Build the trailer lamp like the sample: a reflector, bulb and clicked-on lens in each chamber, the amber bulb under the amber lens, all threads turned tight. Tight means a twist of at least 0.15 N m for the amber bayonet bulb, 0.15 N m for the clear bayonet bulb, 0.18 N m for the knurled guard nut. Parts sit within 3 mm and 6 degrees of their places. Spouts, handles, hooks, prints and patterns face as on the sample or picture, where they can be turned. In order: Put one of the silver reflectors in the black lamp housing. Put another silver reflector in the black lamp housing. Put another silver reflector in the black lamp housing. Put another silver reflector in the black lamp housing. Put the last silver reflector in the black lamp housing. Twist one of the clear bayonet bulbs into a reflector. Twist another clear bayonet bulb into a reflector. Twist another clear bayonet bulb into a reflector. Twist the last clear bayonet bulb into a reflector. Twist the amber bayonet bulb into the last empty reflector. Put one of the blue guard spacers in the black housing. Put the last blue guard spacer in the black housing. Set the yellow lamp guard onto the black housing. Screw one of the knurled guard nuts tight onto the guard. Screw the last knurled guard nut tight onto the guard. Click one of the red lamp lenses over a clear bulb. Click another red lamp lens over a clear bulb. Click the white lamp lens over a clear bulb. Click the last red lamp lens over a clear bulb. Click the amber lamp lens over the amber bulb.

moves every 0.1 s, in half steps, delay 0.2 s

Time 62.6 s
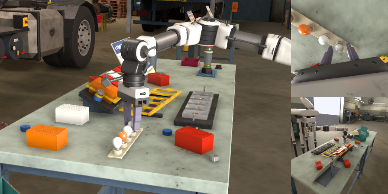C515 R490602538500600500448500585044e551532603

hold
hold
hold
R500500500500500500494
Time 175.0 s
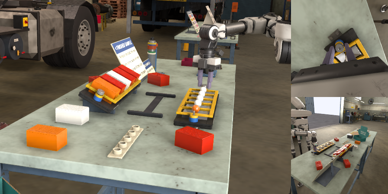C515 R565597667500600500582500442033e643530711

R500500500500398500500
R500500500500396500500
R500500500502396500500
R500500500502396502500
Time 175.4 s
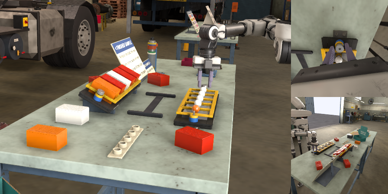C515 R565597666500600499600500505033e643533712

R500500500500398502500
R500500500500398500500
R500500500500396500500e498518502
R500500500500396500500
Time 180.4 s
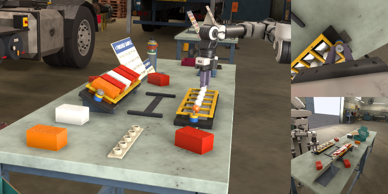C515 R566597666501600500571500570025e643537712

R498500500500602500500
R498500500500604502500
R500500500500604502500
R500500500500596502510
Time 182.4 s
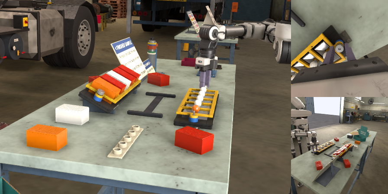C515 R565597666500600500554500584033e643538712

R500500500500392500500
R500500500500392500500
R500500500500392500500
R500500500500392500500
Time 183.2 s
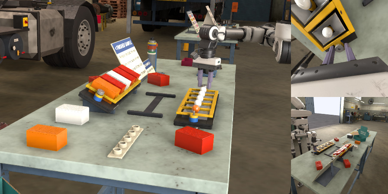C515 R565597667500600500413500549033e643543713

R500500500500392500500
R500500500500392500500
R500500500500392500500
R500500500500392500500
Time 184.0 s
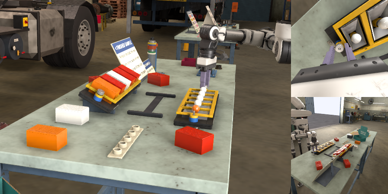C515 R565597667499600500447500415033e643548713

R500500500500478500500
hold
R500500500500500500487
hold
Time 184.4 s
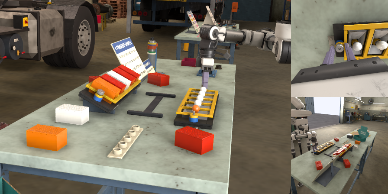C515 R565597666500600500494500400033e642549713

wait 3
R500500500500500500492
hold
hold
R500500500500544500500e500502500
R500500500500586500500
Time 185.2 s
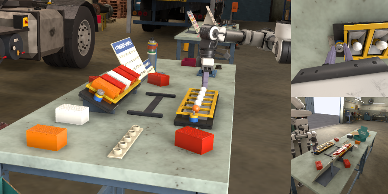C515 R565597666499600500494500400024e642549713

R500500500500602500500
R500500500500604500500
R500500500500604500500
R500500500498604500500e500500500
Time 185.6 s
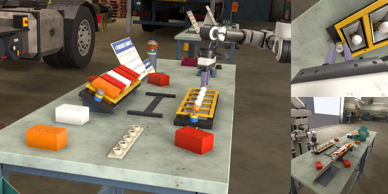C515 R566597666499600500446500416024e642548713

R500500500498604500500
R500500500498604500500
R500500500500602500500
R498500500500602500500
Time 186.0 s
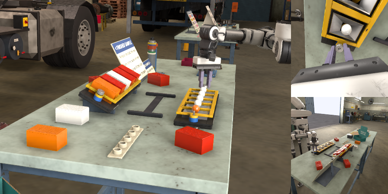C515 R566597667500600500402500478024e642546713

R498500500500604500500e498492500
R498500500500604500500
R498500500500604500500
R498500500498604500500
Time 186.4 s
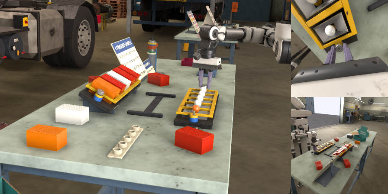C515 R566597667500600500415500553024e642544713

R498500500498604500500e502494500
R498500500500604500500
R498500500500604500500
R498502500500604500500
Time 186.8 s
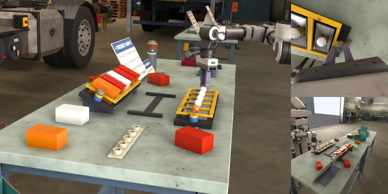C515 R566597666500600500477500597024e643541713

R498500500500602500500e500492500
R498500500500602500500
R498500500500604500500
R498500500500604500500
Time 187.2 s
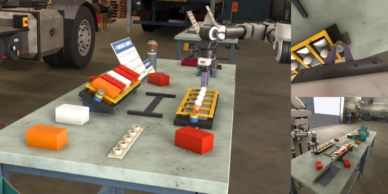C515 R566597666500600500543500590024e643539712

R498500500498604500500
R498500500500604500500e502492500
R498502500500604500500
R498502500500598502500
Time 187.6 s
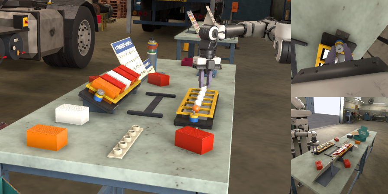C515 R566597666500600500594500534024e643535712

R498500500500562502500
R498500500500524500500
hold
hold
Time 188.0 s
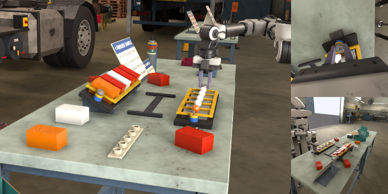C515 R566598666500600500593500463025e643533712

R498500500500502500512
hold
hold
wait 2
R500500500
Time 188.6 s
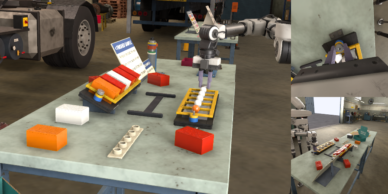C515 R566598666500600500592500461025e643532712

hold
hold
R500484500
R500466500
R502462500
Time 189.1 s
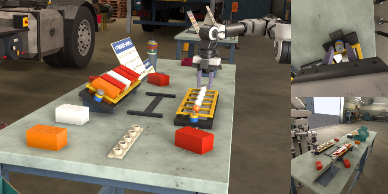C515 R565597666500600500592500460037e643533712

R502468500
R500482500
hold
hold
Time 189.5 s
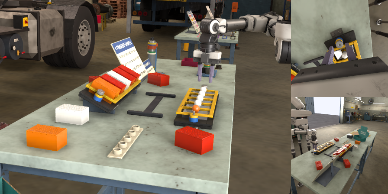C515 R566591667500600500592500460037e644529711

hold
hold
B504500500
B516500500
B531501501
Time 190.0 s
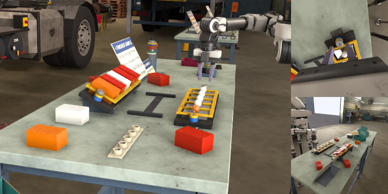C515 R565590667500600500592500460037e644529711

B545501502
B553500502
B554500501
B548500501
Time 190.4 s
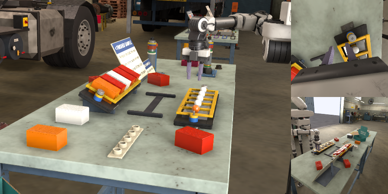C515 R551590669500600500592500461037e632529713

B537500501
B522500501
hold
hold
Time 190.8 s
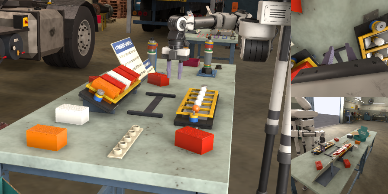C515 R531590673500600500592500461037e611529718

hold
hold
hold
hold
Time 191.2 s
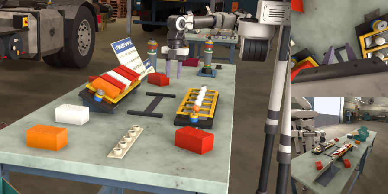C515 R532589673500600500592500461037e610529718

hold
R483496494500492500507
R465490486500482500500
R448484478500472500500
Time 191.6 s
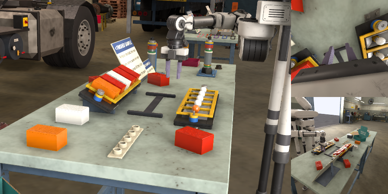C515 R531590673500600500592500462037e610529718

R435478474500464500500
R429478472500462500500
R429478472500462500500
R429478472500462502500
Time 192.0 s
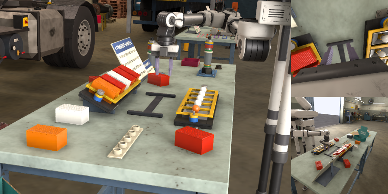C515 R521586669500600500598500480044e596527718

R429478472500462502500
R429478472500462500500
R429478472500462500500
R429478472500464502500
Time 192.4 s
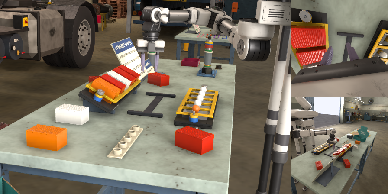C515 R503581662500600500599500512044e579526714

R429478472500464502500
R429478474502462502500
R429478474502462502500e434504462
R429480472500462502500
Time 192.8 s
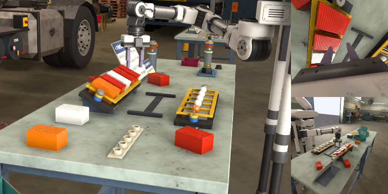C515 R489577657501600499593500536044e563525708

R429482470500462500500
R431488472500462500500
R433494474500462502500
R436504476500464502500
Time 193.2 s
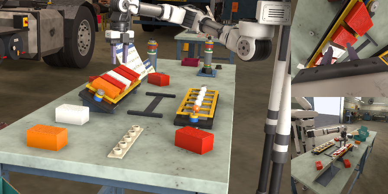C515 R474572651501600500579499562044e549526699

R440512477500464502500
R444524477500462502500
R450532480500462502500
R454540483500462502500
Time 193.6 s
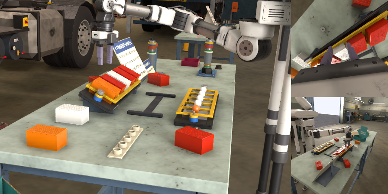C515 R458574645501600500556500583044e537528689

R457548485502462502500
R459556485502462502500
R461562485500464502500
R463564486500464500500
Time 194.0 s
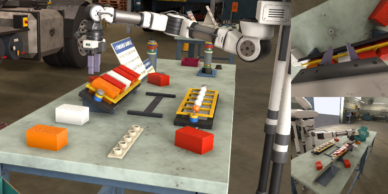C515 R448583642500600500529500596044e530533681

R465562486500466500500
R473548489500474502500
R481530494500482502500
R490514497
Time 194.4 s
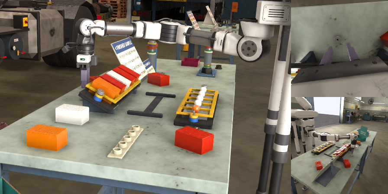C515 R441597639501600500504500600044e524540673

hold
hold
hold
hold
hold
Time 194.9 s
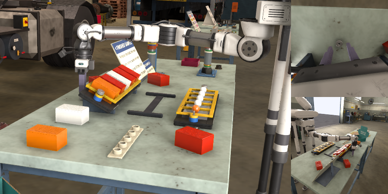C515 R439600638500600500498500600044e523542670

hold
R502500500
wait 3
R498510500
R498522500
R498530500500498500500
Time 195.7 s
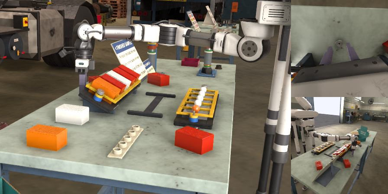C515 R439600638500600500498500600044e523542671

R498530500
R500526500
R500522500
R500512500
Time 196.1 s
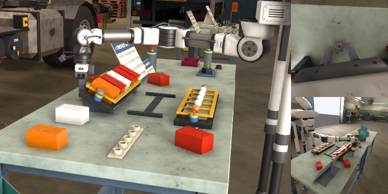C515 R439604638500600500497500600044e523545671

hold
hold
R500500500500500500478
hold
hold
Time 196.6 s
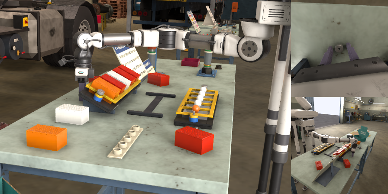C515 R439608638500600500497500600044e523546671

hold
hold
hold
R500500500500500500494
hold
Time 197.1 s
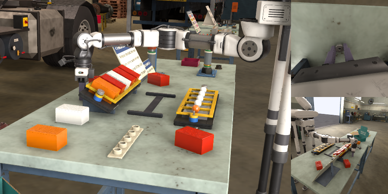C515 R439608638500600500497500600025e523546671

hold
R502480500
R504456498500498500500
R511436491500486500500
R522428486500472500500
R528424483500466500500
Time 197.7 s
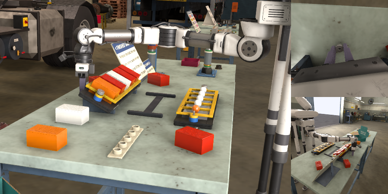C515 R439604638500600500497500600025e523544671

R530424481500464500500
R531428477500462500500
R535436478500460500500
R539446476500462500500
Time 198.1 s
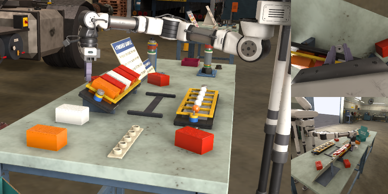C515 R445586634500600500470500595025e525536674

R544454471500462500500
R550462466502462498500
R557470462500462498500
R565478459500462500500
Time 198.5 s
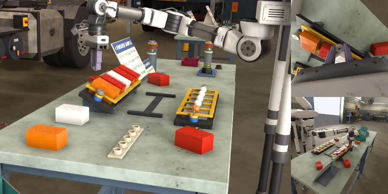C515 R454574628499600500443499582025e528530677

R570486456500462500500e512500518
R572492452500462498500e507504511
R572498452500462498500e505504509
R572500452500462498500
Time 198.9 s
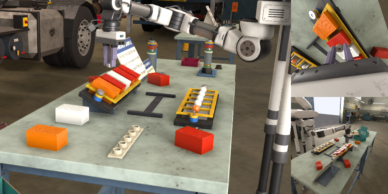C515 R466570619499600500424499566025e531527680

R572500452500462500500e506486503
R572502452500462500500e510474503
R572502452500462498500e504478496
R574502452498462498500
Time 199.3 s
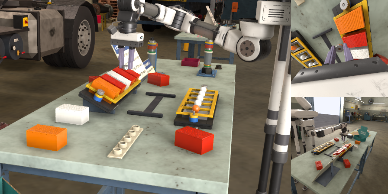C515 R484570607499600501407499538025e532527681

R572500452498462498500
R572500452500462500500
R572500452500462500500
R574500450500462500500
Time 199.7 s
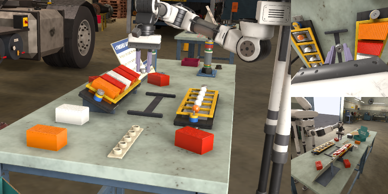C515 R499570597500600500400500509025e532524680

R578502449500464498500
R578506449500464498500
R576512449500462500500
R570518454500462500500
